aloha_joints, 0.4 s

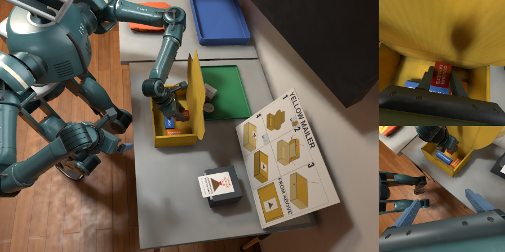R joints 70 50 -35 104 -72 102 -34, 429 -192 231, 1 57 -82, 100 0 1, 110. L joints 96 20 -101 98 -117 95 116, 527 101 69, 46 34 -82, 60 -80 0, 39. Torso joints 251. Base. Camera 767 -522 1060, -16 50 -85, 87 48 12
[1.672, 0.344, -1.771, 1.712, -2.049, 1.650, 2.019, 0.35, 1.218, 0.876, -0.618, 1.810, -1.248, 1.789, -0.587, 1.00, 0.251, 0.000, 0.000, 0.000]

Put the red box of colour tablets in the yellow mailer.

[1.600, 0.331, -1.815, 1.691, -2.118, 1.603, 2.057, 0.26, 1.218, 0.876, -0.618, 1.810, -1.248, 1.789, -0.587, 1.00, 0.251, 0.000, 0.000, 0.000]
